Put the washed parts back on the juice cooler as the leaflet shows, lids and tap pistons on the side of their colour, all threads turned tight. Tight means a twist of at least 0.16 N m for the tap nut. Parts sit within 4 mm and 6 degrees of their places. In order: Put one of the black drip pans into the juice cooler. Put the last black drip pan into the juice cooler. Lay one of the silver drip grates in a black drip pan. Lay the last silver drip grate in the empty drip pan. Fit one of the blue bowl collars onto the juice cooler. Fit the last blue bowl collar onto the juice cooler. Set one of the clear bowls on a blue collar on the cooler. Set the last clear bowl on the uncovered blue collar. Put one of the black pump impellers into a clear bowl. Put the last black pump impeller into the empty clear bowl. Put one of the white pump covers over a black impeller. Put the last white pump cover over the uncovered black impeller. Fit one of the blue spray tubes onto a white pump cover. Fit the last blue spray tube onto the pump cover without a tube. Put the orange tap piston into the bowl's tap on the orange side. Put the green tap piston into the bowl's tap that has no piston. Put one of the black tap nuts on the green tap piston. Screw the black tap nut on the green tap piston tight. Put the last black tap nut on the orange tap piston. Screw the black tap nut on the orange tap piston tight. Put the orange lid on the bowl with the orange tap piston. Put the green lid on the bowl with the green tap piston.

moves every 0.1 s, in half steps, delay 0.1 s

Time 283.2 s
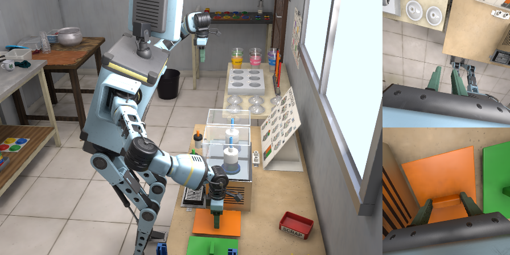C529 R518774537501600500488500401060e449685527 L509678738500600500487500401025e478654801

R500496500500500500490
R500472500500500500490
R500442500500500500490
R500416500
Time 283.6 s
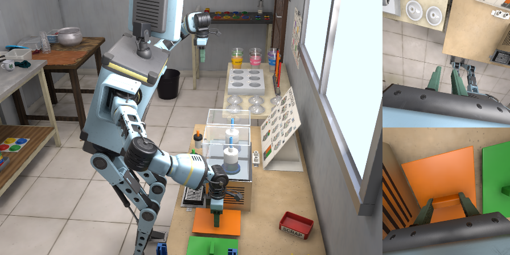C529 R518772537501600500488500401059e448685527 L509678738500600500487500401025e478654801

R502398501
R500392500e480464491
R500392500e485466494
R500394500e485472495
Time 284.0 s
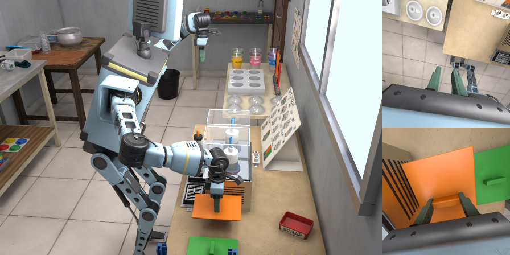C529 R518751537501600500488500401059e443678524 L509678738500600500487500401025e478654801

R500394500e488476497
R500394500e498476499
R500394500e500476500
R502392501e502476501
